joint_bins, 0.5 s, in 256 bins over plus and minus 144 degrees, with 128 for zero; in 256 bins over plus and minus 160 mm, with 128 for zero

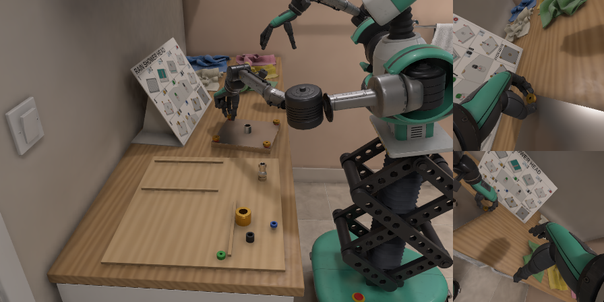R joints 75 99 -35 131 -88 81 -143, 400 -327 239, 0 0 -100, 100 0 0, 96, tips 15 -12 123, 21 106 124, 4 106 125, -13 107 122, -28 104 102. L joints 90 10 -84 72 79 -54 2, 573 -124 38, 0 0 -100, -51 86 0, 23, tips 16 -29 124, 24 -66 125, 6 -67 125, -9 -40 62, -21 -39 56. Torso joints 211. Base. Camera 446 1185 625, 10 -87 -49, -100 -10 -3

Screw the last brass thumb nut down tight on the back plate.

128 128 128 128 128 128 128 255 128 128 128 128 128 128 128 128 128 128 128 128 128 128 128 127 120 128 130 99 104 188 64 127 130 128 128 127 128 128 128 128 128 128 130 127 128 130 128 128 128 128
